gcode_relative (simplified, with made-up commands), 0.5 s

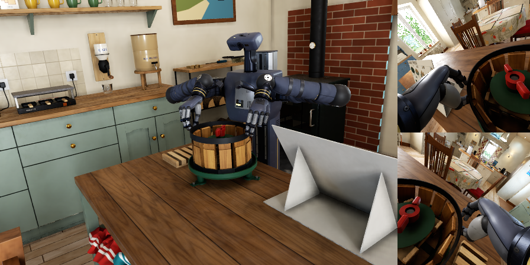R 635 70 194, 23 17 -96, 97 -8 22, 20, tips 8 33 122, 22 70 125, 6 65 125, -10 41 63, -21 39 57. L 584 310 192, 28 -9 -96, -87 -44 -21, 24, tips 13 -27 124, 24 -66 125, 7 -67 125, -10 -40 66, -22 -39 59. Base. Camera 1550 895 560, -72 -63 -30, -64 77 -7

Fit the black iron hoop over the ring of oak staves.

T1 G91 G1 X-2.0 Y4.2 Z-5.0 A0.4 B0.3 C0.1 S17.5
T1 M100 (thumb) -0.8 2.3 -0.4
T1 M100 (index) 0.0 -0.4 0.3
T1 M100 (middle) 0.0 -1.1 0.0
T1 M100 (ring) 0.2 -0.3 -1.5
T1 M100 (little) 0.0 0.0 -1.8
T2 G91 G1 X-2.5 Y4.2 Z-3.2 A0.6 B0.5 C0.2 S22.6
T2 M100 (index) 0.8 -1.0 0.2
